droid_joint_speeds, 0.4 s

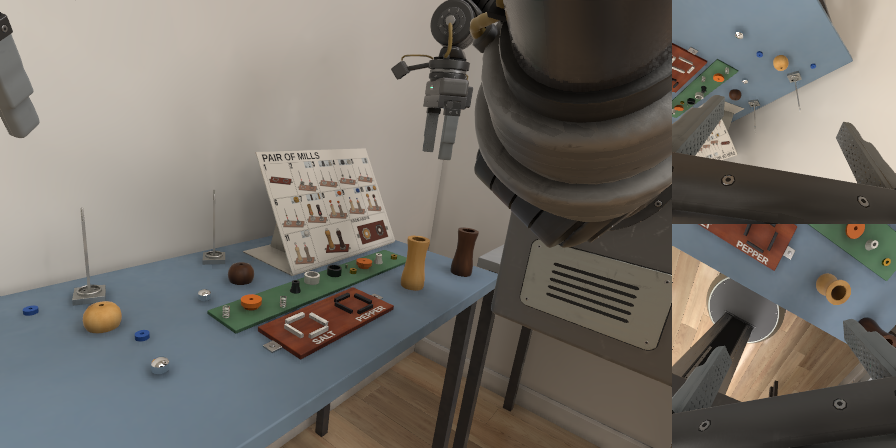R joints 138 15 -99 120 -68 41 -26, 378 -83 326, 0 0 -100, 71 -71 0, 110. L joints 33 118 -16 101 -62 41 59, 390 583 379, 55 -30 -78, 71 66 24, 110. Torso joints 729. Camera -19 605 392, 65 -71 -28, -72 -69 9

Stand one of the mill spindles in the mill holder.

[0.00, 0.00, 0.00, 0.00, 0.00, 0.00, -0.01, 0.00, 0.76, -0.49, -0.57, 0.00, -0.01, -0.16, -1.05, 0.00, 0.000]
